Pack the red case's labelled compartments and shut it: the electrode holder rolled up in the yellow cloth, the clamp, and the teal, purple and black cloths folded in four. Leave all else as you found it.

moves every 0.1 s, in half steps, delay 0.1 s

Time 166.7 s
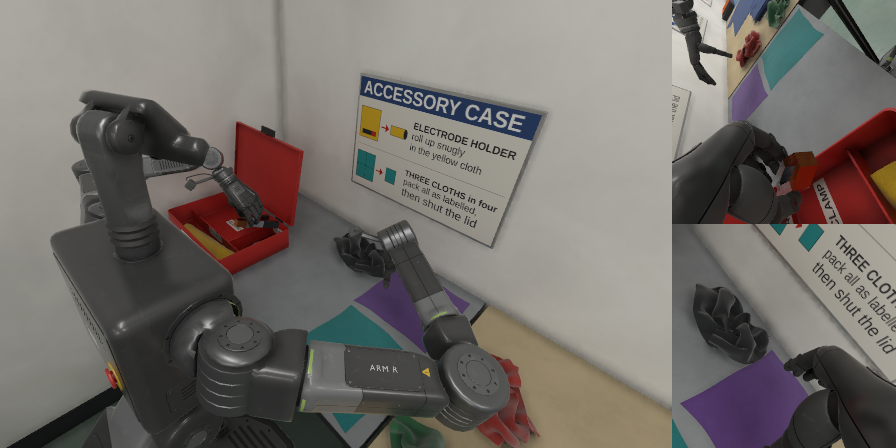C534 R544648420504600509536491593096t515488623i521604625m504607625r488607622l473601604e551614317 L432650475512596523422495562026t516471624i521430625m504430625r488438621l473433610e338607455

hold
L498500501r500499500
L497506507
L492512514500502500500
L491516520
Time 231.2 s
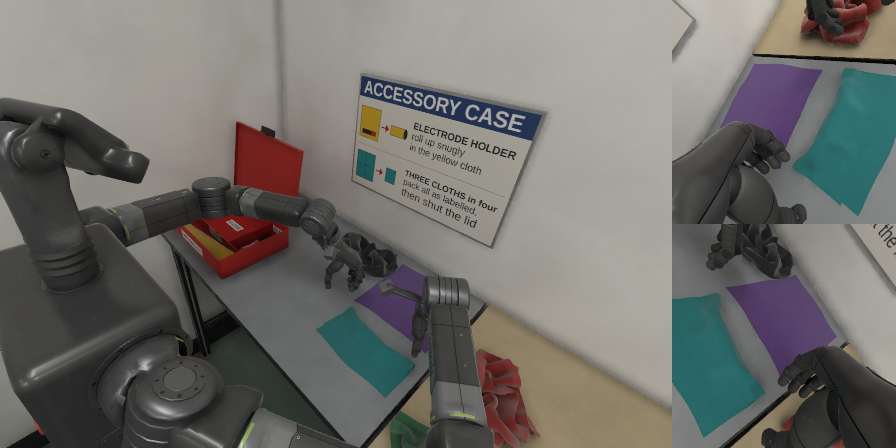C534 R552654366494598482530519593050t515514624i521579626m504579625r488580622l472582610e534613277 L509656410482598496403481483050t515486624i521420625m504421625r488420621l472418609e421609439

R496490493 L492490498
L495496499
hold
hold
hold
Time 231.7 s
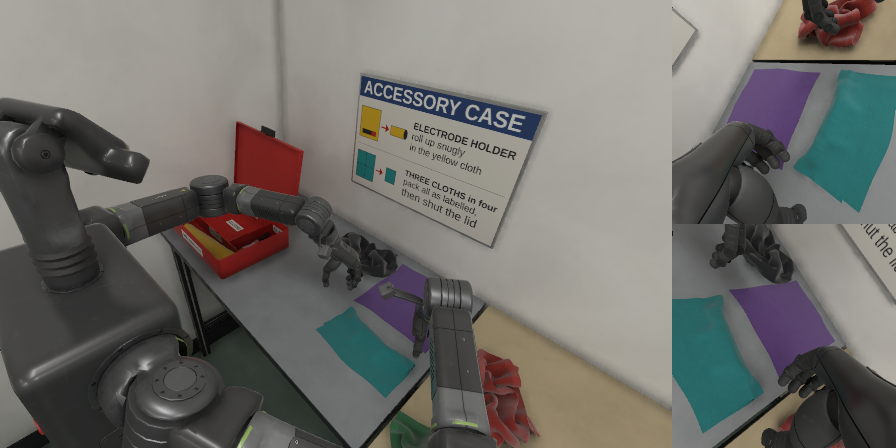C534 R551653365495599484528517594050t515514624i521579626m504579625r488580622l472582610e533612274 L508655410483598498403483485050t515486624i521420625m504421625r488420621l472418609e420609440

R491506501 L495508496e498498501
R486520499 L492520491497498499500
R478538495499502503500 L489534486496498498500
R473548493500504504500 L487546482495496499500
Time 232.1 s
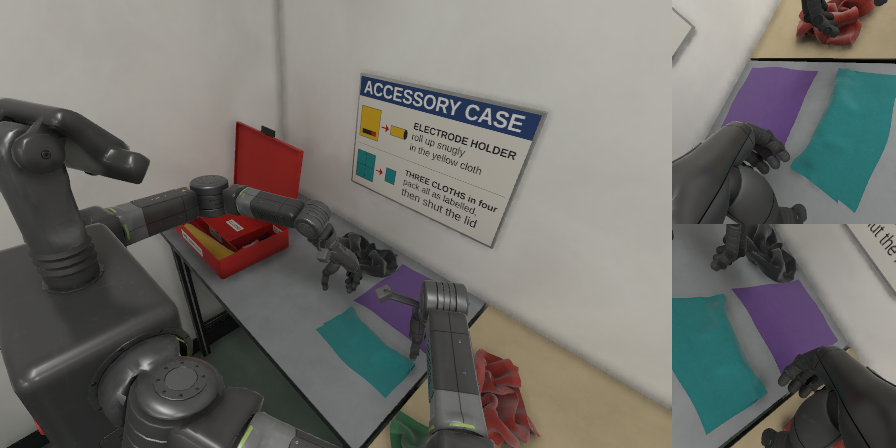C534 R550656365494599484528517594050t515514624i521579626m504579625r488580622l472582610e533612274 L507658409483599496403483485050t515486624i521420625m504421625r488420621l472418609e419609440

R469556495503504505500e493506485 L484550482495496499500
R469558495503502505500 L485552479495496499500
R469556495502502503500 L485552479495496499500
R468556494500504504500 L485554479495496499500
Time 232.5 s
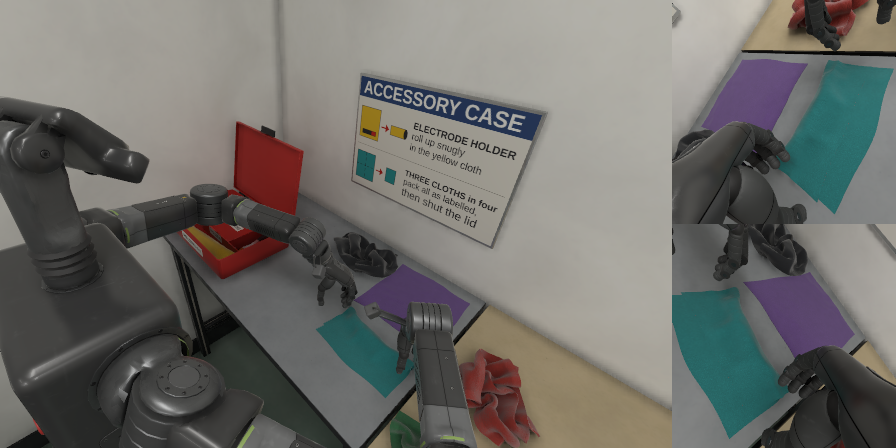C534 R544668364490598485530517594050t515514624i521579626m504579625r488580622l472582610e532614271 L505669405484598492403483483050t515486624i521420625m504421625r488420621l472418609e417616440

R468556494500504504500 L485552479493496497500
R469554495502504503500 L486552480495494499500
R475542497502502503500 L488540484496496498500
R482528497 L490528487497498499500e499512498
